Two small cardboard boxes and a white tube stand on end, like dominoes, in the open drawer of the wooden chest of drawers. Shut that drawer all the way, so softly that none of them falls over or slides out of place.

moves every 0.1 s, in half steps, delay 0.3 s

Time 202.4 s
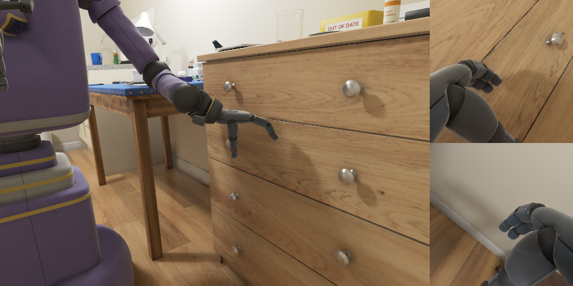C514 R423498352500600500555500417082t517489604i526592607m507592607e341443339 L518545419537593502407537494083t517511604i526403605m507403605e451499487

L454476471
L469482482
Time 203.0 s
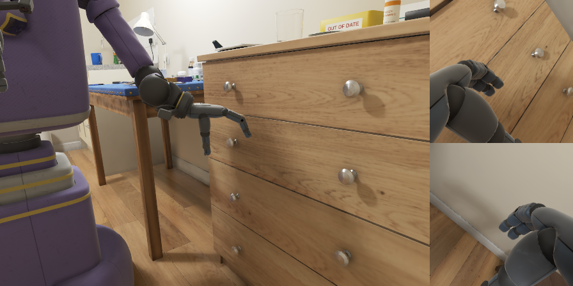C514 R423498352500600500555500417082t517489604i526592607m507592607e341443339 L504539410537593502407537494083t517511604i526408606m507408606e447502482

hold
hold
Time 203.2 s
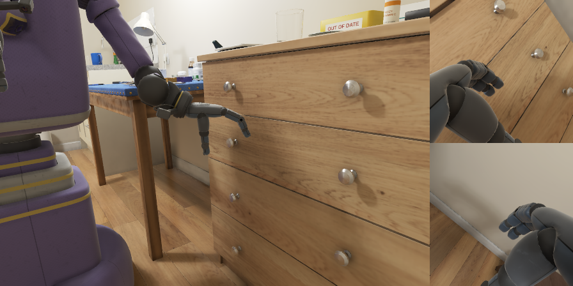C514 R423498352500600500555500417082t517489604i526592607m507592607e341443339 L504539410537593502407537494083t517511604i526408606m507408606e447502482

hold
hold
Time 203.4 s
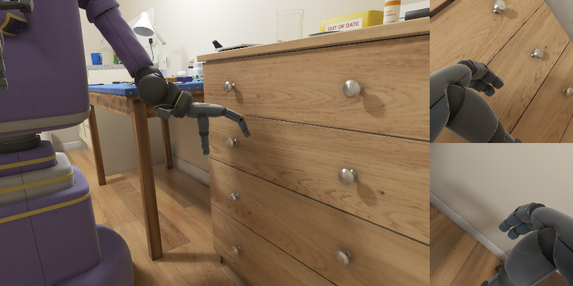C514 R423498352500600500555500417082t517489604i526592607m507592607e341443339 L504539410537593502407537494083t517511604i526408606m507408606e447502482

hold
hold
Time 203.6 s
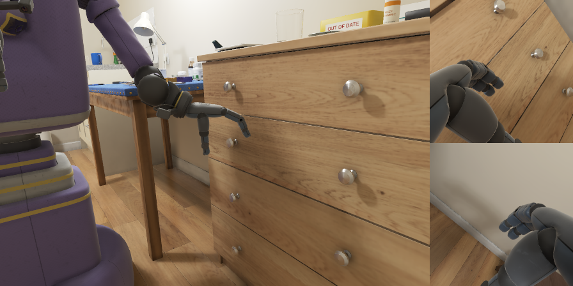C514 R423498352500600500555500417082t517489604i526592607m507592607e341443339 L504539410537593502407537494083t517511604i526408606m507408606e447502482

hold
hold
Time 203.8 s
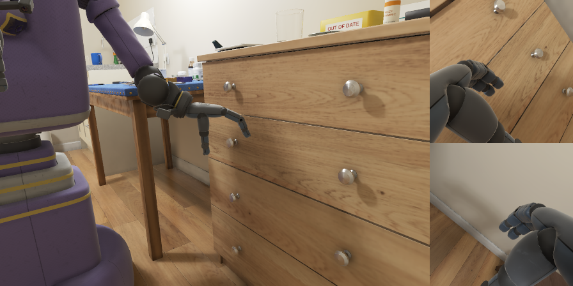C514 R423498352500600500555500417082t517489604i526592607m507592607e341443339 L504539410537593502407537494083t517511604i526408606m507408606e447502482

done
